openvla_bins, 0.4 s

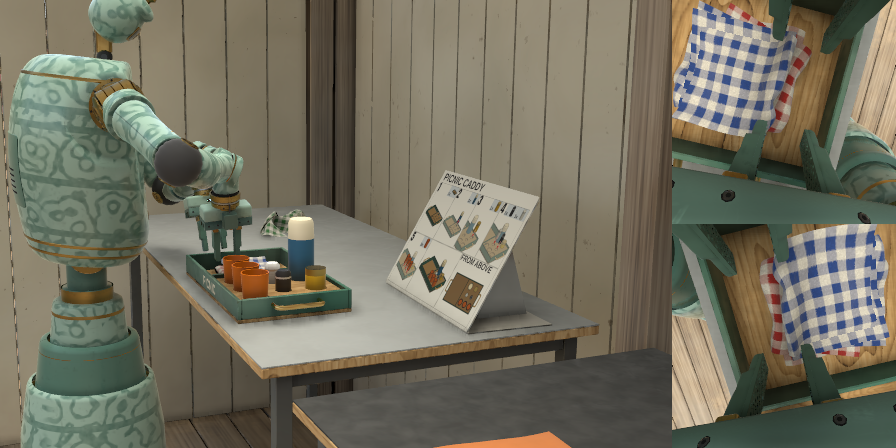R -251 69 2167, -1 93 37, 93 -13 35, 35. L -292 50 2256, 15 99 -5, -92 12 -38, 35. Base. Camera 556, 0 -98 -19

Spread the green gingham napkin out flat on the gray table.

139 85 128 124 124 136 81 137 83 132 130 129 138 81 128 128 128
